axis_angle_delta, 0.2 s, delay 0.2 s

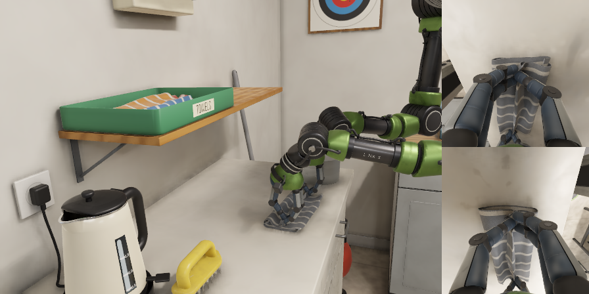R 409 53 31, 0 0 -100, -100 -2 0, 0, tips 0 -8 145, 12 4 147, -12 4 147. L 422 266 31, 0 0 -100, 100 -9 0, 0, tips 0 7 145, 12 -4 147, -12 -2 146. Base. Camera 162 1137 482, 44 -86 -26, -89 -45 -5

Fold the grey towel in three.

right position: -0.3 0.1 -0.4; thumb: 0.0 2.9 -1.8; index: 0.0 -2.4 -1.3; middle: 0.0 -2.3 -1.3
left position: -0.3 0.0 -0.5; rotation: 0.37 0.92 0.14 0.1; thumb: 0.0 -2.8 -1.8; index: 0.0 2.3 -1.3; middle: 0.0 2.2 -1.2
base: 0.0 0.0 0.0
